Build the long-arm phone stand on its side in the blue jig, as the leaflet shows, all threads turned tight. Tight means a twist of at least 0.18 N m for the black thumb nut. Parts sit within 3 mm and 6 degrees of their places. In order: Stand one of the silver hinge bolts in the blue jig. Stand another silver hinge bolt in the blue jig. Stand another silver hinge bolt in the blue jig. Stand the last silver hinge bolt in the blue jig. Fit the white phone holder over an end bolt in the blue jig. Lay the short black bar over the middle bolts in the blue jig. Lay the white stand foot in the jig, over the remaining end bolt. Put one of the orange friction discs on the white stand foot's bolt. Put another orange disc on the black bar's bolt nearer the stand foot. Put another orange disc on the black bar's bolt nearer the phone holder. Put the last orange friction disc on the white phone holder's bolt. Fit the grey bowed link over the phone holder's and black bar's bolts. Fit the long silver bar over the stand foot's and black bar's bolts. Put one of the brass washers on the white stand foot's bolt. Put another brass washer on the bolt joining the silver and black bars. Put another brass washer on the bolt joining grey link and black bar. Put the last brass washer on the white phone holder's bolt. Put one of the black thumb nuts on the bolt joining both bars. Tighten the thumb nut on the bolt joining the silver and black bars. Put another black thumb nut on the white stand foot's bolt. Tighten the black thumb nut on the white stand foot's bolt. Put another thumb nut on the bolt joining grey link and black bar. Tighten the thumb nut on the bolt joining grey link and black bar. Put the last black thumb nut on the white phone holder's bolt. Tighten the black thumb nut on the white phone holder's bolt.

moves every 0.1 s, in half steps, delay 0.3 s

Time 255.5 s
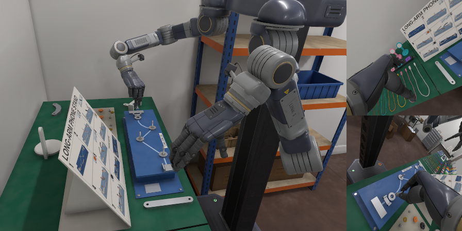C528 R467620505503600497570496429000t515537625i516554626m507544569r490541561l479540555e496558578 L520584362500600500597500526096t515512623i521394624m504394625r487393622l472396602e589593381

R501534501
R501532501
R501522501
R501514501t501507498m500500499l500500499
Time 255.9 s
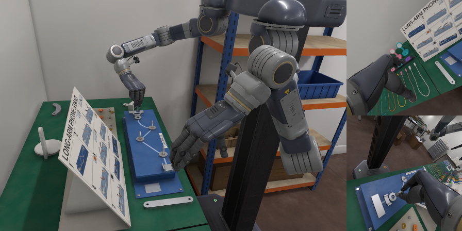C528 R468623505504600496579494439000t515537625i516554626m507544569r490541561l479540555e493560574 L520584362500600500597500526096t515512623i521394624m504394625r487393622l472396602e589593381

hold
R503502500
hold
hold
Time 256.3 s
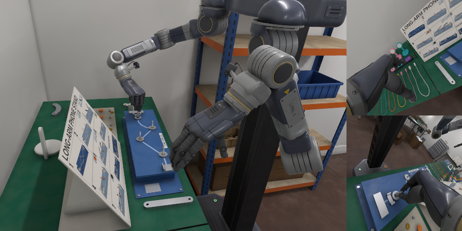C528 R468629506504600497579494438000t515537625i516554626m507544568r490541561l478540555e494563573 L520584362500600500597500526096t515512623i521394624m504394625r487393622l472396602e589593381

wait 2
R500500500
R500502500e494494497
hold
R501502501
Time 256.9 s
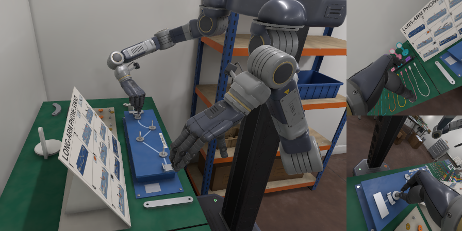C528 R468629506504600497579494438000t515537625i516554626m507544568r490541561l478540555e494563573 L520584362500600500597500526096t515512623i521394624m504394625r487393622l472396602e589593381

R501504501t501505499i501495499
Rt500502500i500498500
Rt500499500i500501500
Rt500498500i500502500
